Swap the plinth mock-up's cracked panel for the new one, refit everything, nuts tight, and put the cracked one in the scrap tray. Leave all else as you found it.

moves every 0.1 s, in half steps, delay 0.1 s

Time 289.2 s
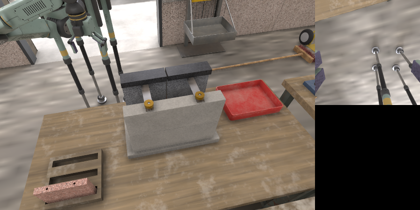C548 R426613429500600500400500508120e341581419

hold
R500496500
R500488500e500488500
R500480500e500480500
R500484500e500482500
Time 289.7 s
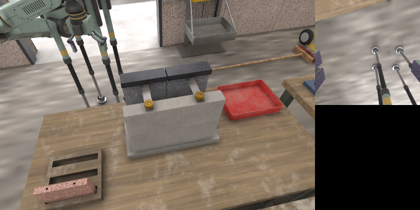C548 R426611429500600500400500508120e341580419

hold
hold
hold
hold
R500500500500544500500
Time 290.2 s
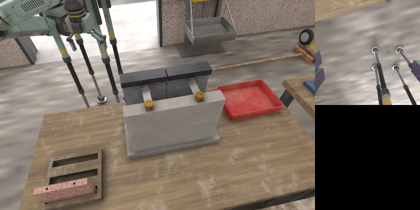C548 R426610429500600500400500508120e341578419

R500500500500584500500
R500500500500586500500
R496498500500562500500
R475490495500550500500
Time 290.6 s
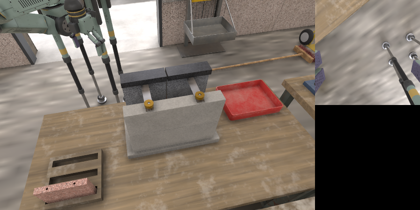C548 R426610429500600500413500548120e339572423

R449480493500542500500
R422472489500540500500
R407470486500538500460
R402466486500540500460
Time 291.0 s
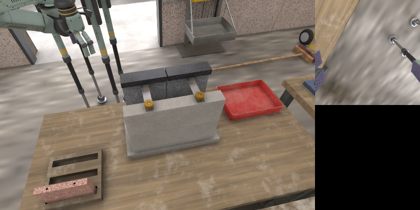C548 R417607427500600500433500575120e329568430

R402466486500540500460
R404466485500540500462
R402466486501540502500
R419472489501540502500
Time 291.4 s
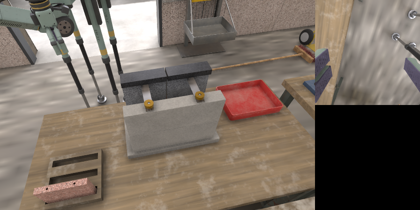C548 R397600424501600499458501591100e313569443

R441480491501536502500e468488551
R468488495501524502500
hold
hold
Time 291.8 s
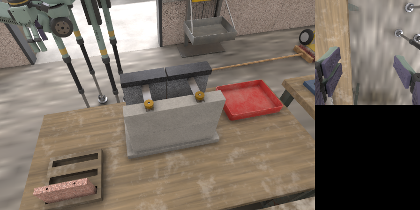C548 R384595422500600500481500598078e305568453

hold
B500501500
B501504500
B503508500
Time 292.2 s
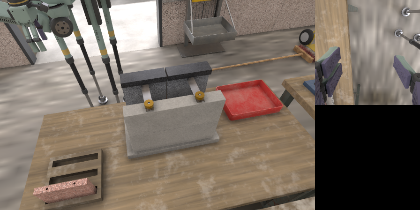C548 R384595422500600500481500598078e306567453

B504512500
B505516500
R500500500 B507520500
B508524500
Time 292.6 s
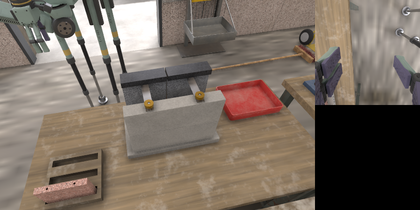C548 R388595420500600500481500598078e310567451

B509527500
B510530500
R500500500 B512534500
B513537500
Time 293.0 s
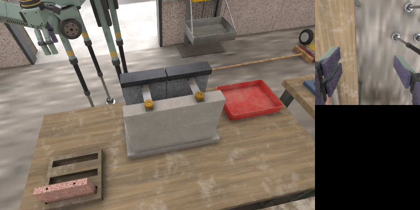C548 R399595416500600500481500598078e321567446

B513540499
B514541499
B514543500
B515544500
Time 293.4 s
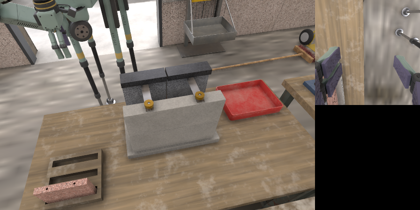C548 R414595409500600500481500598078e336568440

B515546500
B515546500
B516547500
B516547500
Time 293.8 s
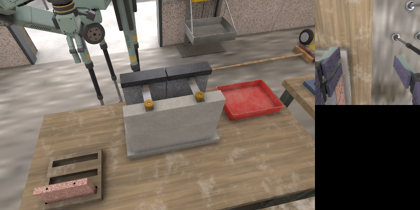C548 R432595401500600500481500598078e354568432

B515546500
B515545500
B515544499
B515543500
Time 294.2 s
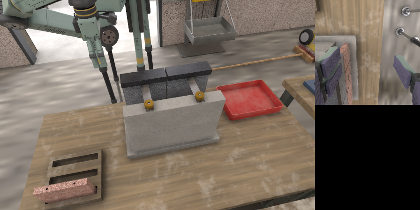C548 R450595394500600500481500598078e372568424

B514541500
B513539500
B512536499
B510532500
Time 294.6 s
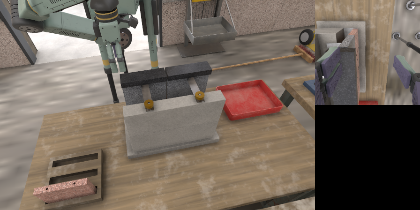C548 R467595386500600500482500598078e389567417

B509529500
B509526500
B508523500
B506518500
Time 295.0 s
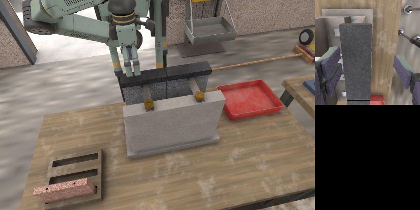C548 R479595381500600500482500598078e401567412

B505514500
B503510500
B502506500
hold
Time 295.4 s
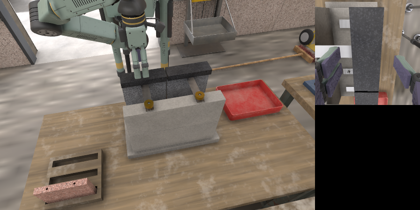C548 R485595379500600500482500598078e407567409

hold
hold
hold
R504522503
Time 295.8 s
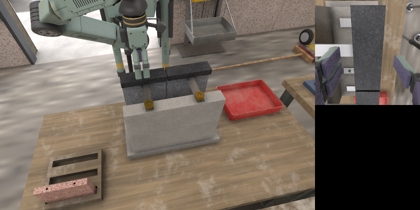C548 R485595378500600500482500598078e408567409

R505544502
R505554502
R503546501
R500528500
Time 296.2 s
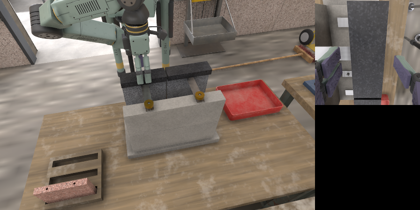C548 R486602379500600500482500598078e406570408

hold
hold
R500498500500500500460
R500500500500500500460
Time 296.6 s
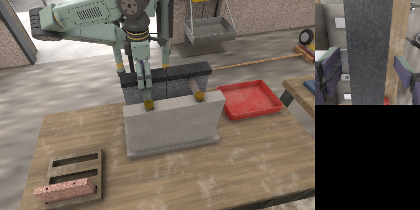C548 R487606379500600500482500598078e406572408

R500500500500500500460
R500500500500500500460
R500500500500500500460
R500500500500500500460
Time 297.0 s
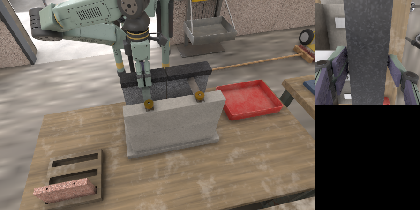C548 R487606379500600500482500598055e406572408

R500500500500500500460
R500500500500500500490
R500500500500500500490
R500500500500500500490
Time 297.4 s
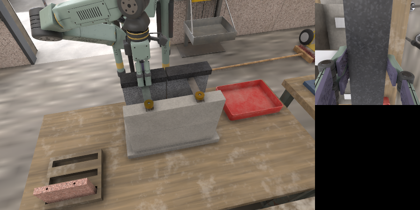C548 R487606379500600500482500598052e406572408

hold
hold
R498482501
R495466503
R478466505
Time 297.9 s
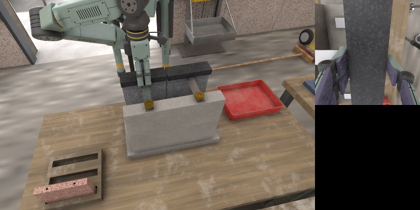C548 R486604379500600500482500598051e406572408

R456482507
R427492512
R405492514e448524573
R392492519e447512601
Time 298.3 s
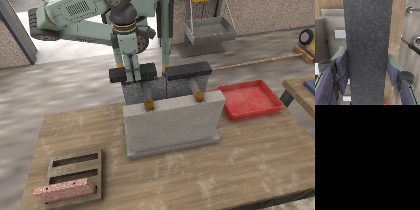C548 R475600380500600500482500598051e401574413

R390492520e455496621
R392496519e469490625
R393498516e479492618
R394510518e484502610
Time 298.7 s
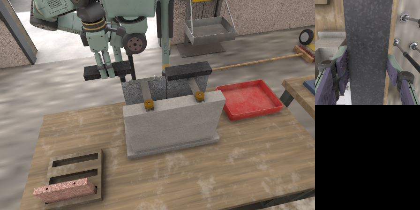C548 R453600384500600500481500598051e391575436

R400526517e491504602
R417556515e490520584
R439578510e495518571
R466598504e492526549
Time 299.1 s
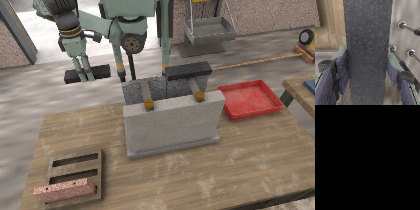C548 R434608387500600500482500598051e389577457

R488602502e489534526
R498608501e484548513
R500606500e485550506
R500608500e487548505
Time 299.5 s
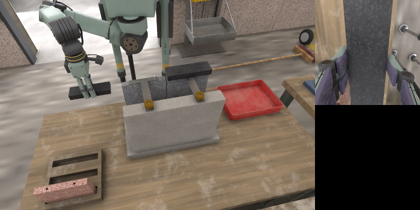C548 R431630387500600500481500598051e386585464

R503608501
R503606501
R502606499
R502598499
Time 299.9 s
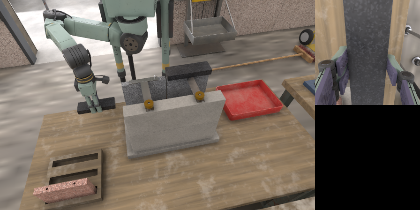C548 R431653387500600500482500598051e384595464

R500586500
R500560500
R501536502
R503514501
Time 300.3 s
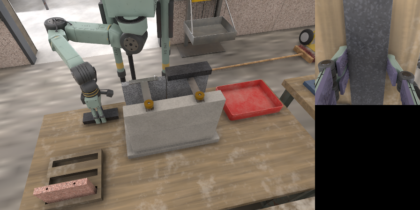C548 R431670387500600500482500598051e382604463

hold
hold
R500502500500500500517
hold
hold
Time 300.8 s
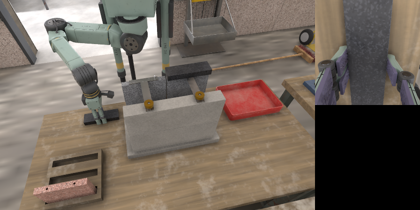C548 R431671387500600500481500598051e382605463

hold
hold
hold
R500494500
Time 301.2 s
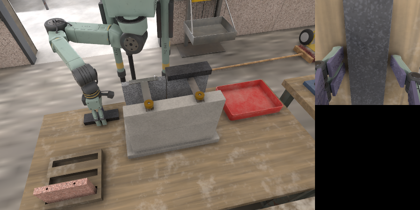C548 R431671387500600500481500598069e382605463

R500466500
R500434500
R499406498
R498392501
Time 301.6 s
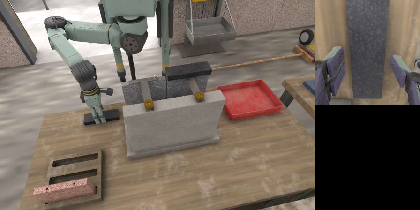C548 R431665387500600500481500598069e383601463

R500384500
R500380500
R502382499
R500380500
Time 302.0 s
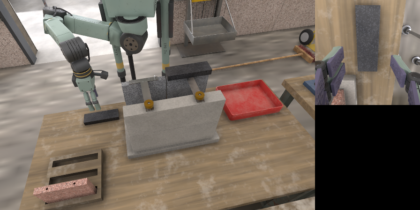C548 R431642387500600500482500598069e385591464

R502382499
R504384500
R520386499
R540394499500500500503e516454462
